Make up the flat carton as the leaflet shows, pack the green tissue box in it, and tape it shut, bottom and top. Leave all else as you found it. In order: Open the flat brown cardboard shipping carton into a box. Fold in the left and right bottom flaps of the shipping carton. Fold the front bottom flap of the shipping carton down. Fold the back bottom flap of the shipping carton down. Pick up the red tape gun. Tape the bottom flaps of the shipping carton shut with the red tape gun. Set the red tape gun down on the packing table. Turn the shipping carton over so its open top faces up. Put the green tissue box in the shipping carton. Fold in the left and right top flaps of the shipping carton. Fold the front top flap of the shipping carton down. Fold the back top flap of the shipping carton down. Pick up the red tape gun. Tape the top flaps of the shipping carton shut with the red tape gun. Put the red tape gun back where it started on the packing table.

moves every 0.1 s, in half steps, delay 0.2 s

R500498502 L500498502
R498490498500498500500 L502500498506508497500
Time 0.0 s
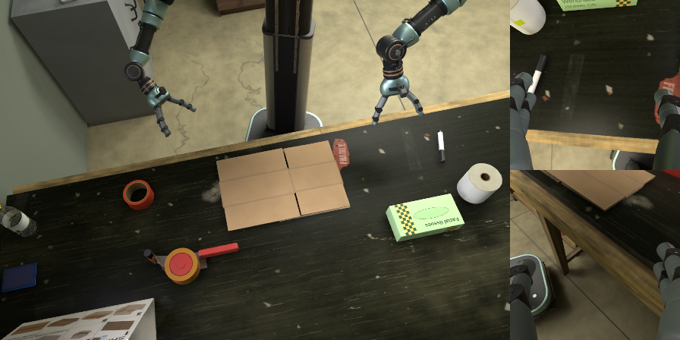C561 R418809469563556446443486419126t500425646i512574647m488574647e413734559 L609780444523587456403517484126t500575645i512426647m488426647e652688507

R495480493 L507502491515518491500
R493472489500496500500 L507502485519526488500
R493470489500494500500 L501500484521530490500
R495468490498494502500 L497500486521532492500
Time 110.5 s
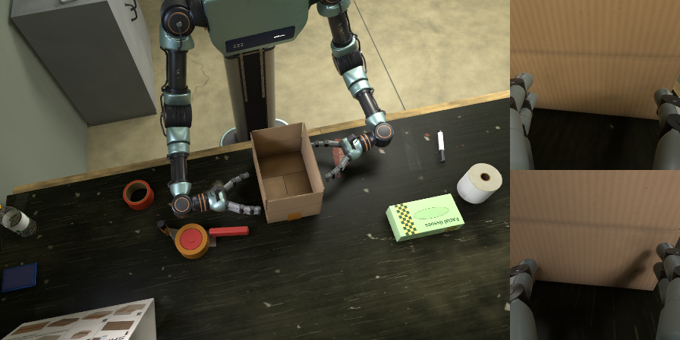C561 R484812390594519528530492405126t500425646i512573647m488574647e426775447 L547812425408520465465504594126t500575646i512426647m488426647e578785523

R529494466500490522500 L478492540513482485500
R553494487501494514500 L448494521509486491500
R564496504499496508500 L430496502503492494500
R545498508 L446498497500498498500
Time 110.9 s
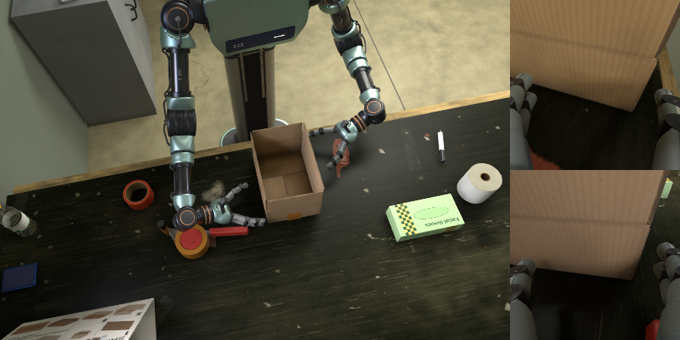C561 R488812381587535536538500408126t500425645i512574647m488574647e434766435 L545812434418536455452499588126t500575646i512426647m488426647e576783539

hold
R502498502
hold
hold
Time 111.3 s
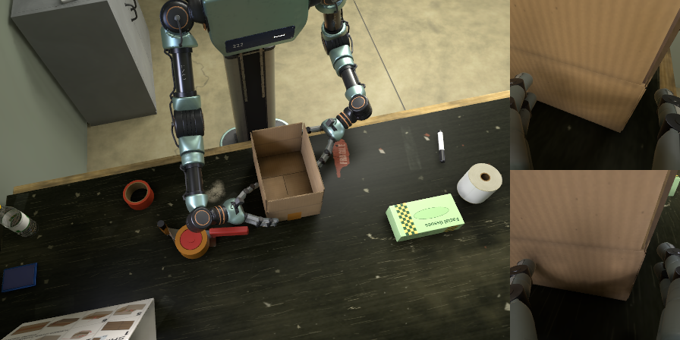C561 R496812382585537537540500408126t500425645i512574647m488574647e438767436 L536812434420537453450499586126t500575646i512426647m488426647e568785539

hold
R486498519500504500500 L514498483
R475498536500508500500 L529498466
R462500545500512500500 L544498462
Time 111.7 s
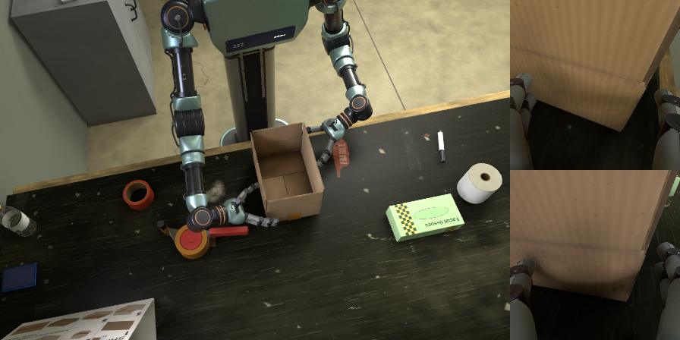C561 R496812382585537536539500408126t500425645i512574647m488574647e437769438 L536812434419537454450499587126t500575646i512426647m488426647e569785538

R458498540500516498500 L551498470500498500500
R456498542500518498500 L553498471500496500500
R458498544500518500500 L551498466t500498501
R460498547500518500500i500497501 L548498460500496498500t500497501
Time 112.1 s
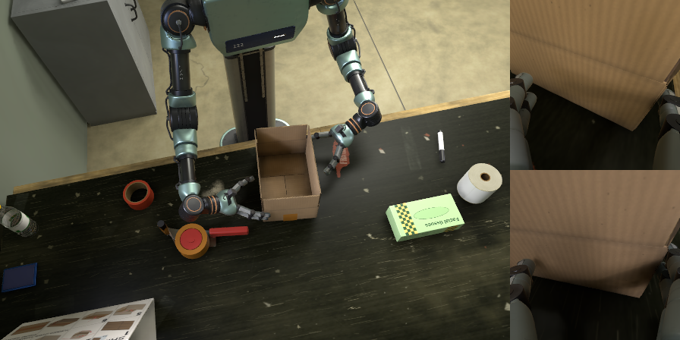C561 R488812390589537527530500404126t500425645i512576646m488574646e425779454 L546812426420537454450499586126t500577645i512426647m488426647e577784530

R465498549500516498500i500496502 L544498458
R469500553500516498500 L540498453500496500500t500497501
R475498556500516498500i500495502 L539498449500494500500t500497501
R481498557500516498500i500494502 L533498449
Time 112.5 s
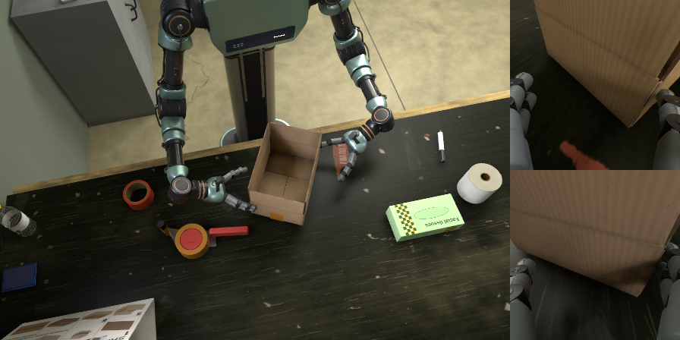C561 R480812399591538515516500401126t500425645i512577645m488574646e412782471 L556812417420537452448499586126t500576645i512426647m488426647e582783520

R485498559500516498500i500493503 L527498446500496500500
R491500559500516500500 L521498442500496500500
R495500560500516500500 L518498439
R499498560500516498500i500493502 L512498439500496500500
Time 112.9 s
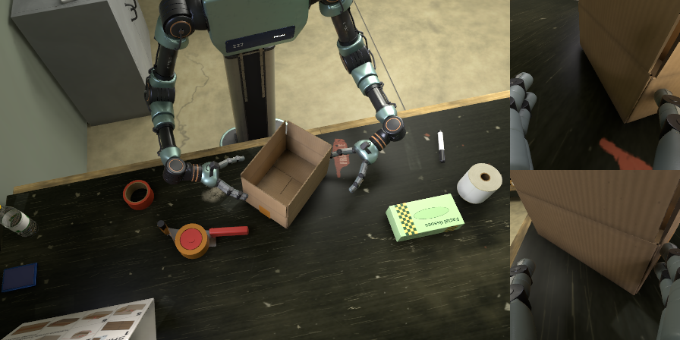C561 R476812411593538503503500400126t500425645i512575646m488574646e401781487 L563812406421537451447499585126t500574646i512426647m488426647e583782508

R504498563500516498500i500493502 L508498436500494500500
R509500559498514500500i500494502 L502500438
R515500560498514500500 L496500437500496498500t500501500
R519500558500514500500 L492500437500496498500
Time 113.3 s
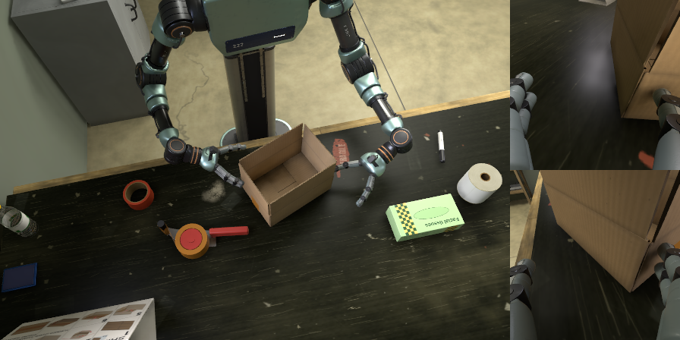C561 R476812423592537491490501400126t500425645i512573647m488574646e394776503 L567812393422537449445499583126t500573646i512426647m488426647e582778494

R515498552500514500500 L491498443500494500500t500502499
R490490527i500498501 L513490469
R463482505500502500500 L537482495t500502499
R466486495i500503499 L534486505
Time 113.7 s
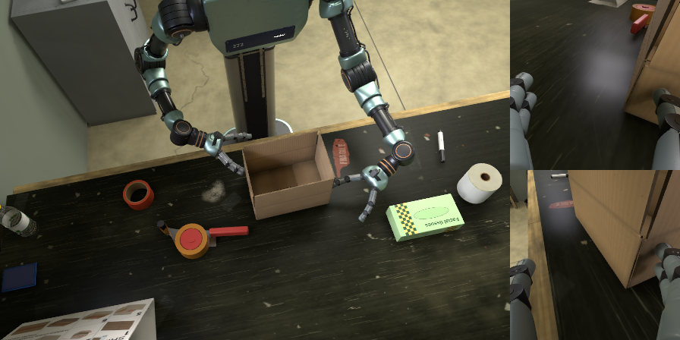C561 R479812434591537481479501402126t500425645i512570648m488574646e392772515 L566811380423537447443499582126t500574646i512426647m488426647e581773482

Ri500504499
hold
Ri500502499 L500498504
hold
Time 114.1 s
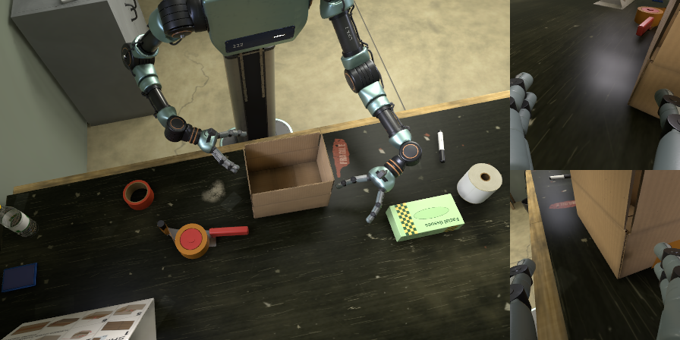C561 R474810433591537481480501402126t500425645i512573647m488574646e386767512 L571809380424537447443499582126t500575645i512426647m488426647e583772482

hold
hold
hold
hold
R498498502
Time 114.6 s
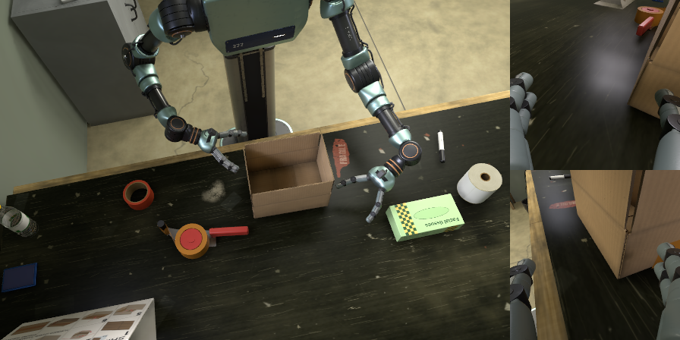C561 R474810433591537481480501402126t500425646i512574647m488574646e386767512 L571809380424537447442499582126t500576645i512426647m488426647e583772483

hold
hold
hold
R471488469507494507500
R443478439517488514500
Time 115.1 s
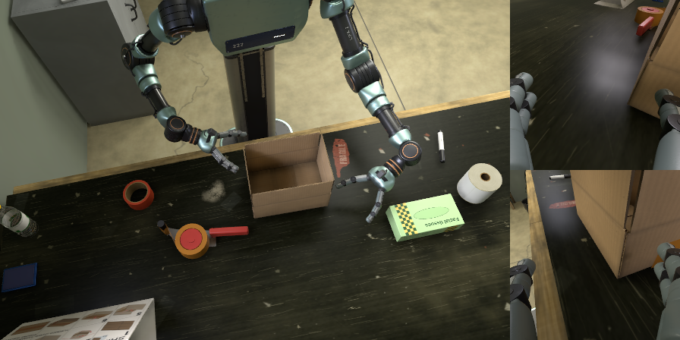C561 R474810433591537481480501402126t500425646i512574647m488574646e385767512 L571809380424537447442499582126t500576645i512426647m488426647e583772483

R427472419520490520500
R427474421520496522500
R428474427516500524500
R428474429514504523500
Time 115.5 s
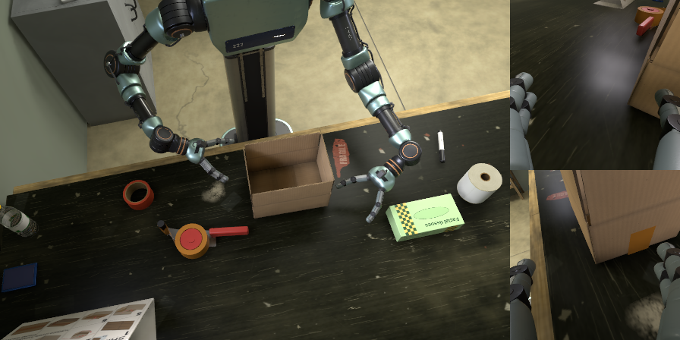C561 R460805418586550493485512402126t500425646i512574647m488574646e373758491 L571810380424537447442499582126t500576645i512426647m488426647e583772483

R426474431514508525500
R424476431514512525500
R424476433512516525500
R422476435510518525500
